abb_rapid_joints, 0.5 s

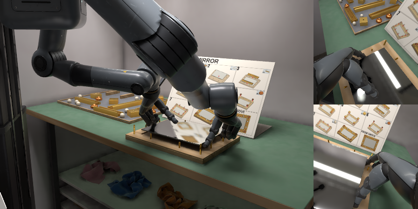R joints 43 25 -78 75 44 -25 40, 534 71 33, -19 26 -95, 81 59 0, 73, tips 17 -20 117, 28 97 126, 6 43 75, -13 40 67. L joints -19 10 -34 108 -26 -93 167, 376 205 54, 54 -7 -84, 52 -75 40, 71, tips 17 13 122, 29 -106 123, 6 -43 75, -13 -40 67. Torso joints 809. Base. Camera 182 -831 393, 16 96 -25, 99 -16 1
T_ROB_R: MoveAbsJ [42.6,24.9,-78.4,75.1,43.9,-24.9,39.7], vmax, fine, tool0;
T_ROB_R: g_MoveTo 73.4;
T_ROB_R: Set_thumb [16.8,-19.9,117.3];
T_ROB_R: Set_index [28.1,96.6,125.9];
T_ROB_R: Set_middle [5.6,43.4,75.1];
T_ROB_R: Set_ring [-13.1,39.9,66.7];
T_ROB_L: MoveAbsJ [-19.3,9.6,-34.5,108.4,-25.7,-92.8,167.0], vmax, fine, tool0;
T_ROB_L: g_MoveTo 71.1;
T_ROB_L: Set_thumb [16.9,13.0,121.8];
T_ROB_L: Set_index [29.1,-105.8,123.2];
T_ROB_L: Set_middle [5.6,-43.4,75.2];
T_ROB_L: Set_ring [-13.1,-39.9,67.1];
Set_torso [809.3];
Set_base [0.0,0.0,0.0];

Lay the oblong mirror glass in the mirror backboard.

T_ROB_R: MoveAbsJ [42.5,24.8,-78.5,75.2,43.9,-24.7,39.6], vmax, fine, tool0;
T_ROB_R: g_MoveTo 69.5;
T_ROB_R: Set_thumb [20.4,-17.8,119.3];
T_ROB_R: Set_index [28.0,93.8,126.3];
T_ROB_R: Set_middle [5.6,43.4,75.0];
T_ROB_R: Set_ring [-13.1,39.9,66.6];
T_ROB_L: MoveAbsJ [-19.6,9.9,-34.5,108.8,-25.7,-92.2,166.7], vmax, fine, tool0;
T_ROB_L: g_MoveTo 55.2;
T_ROB_L: Set_thumb [16.8,12.6,122.0];
T_ROB_L: Set_index [27.2,-89.7,127.3];
T_ROB_L: Set_middle [5.6,-43.3,75.1];
T_ROB_L: Set_ring [-13.0,-39.7,67.6];
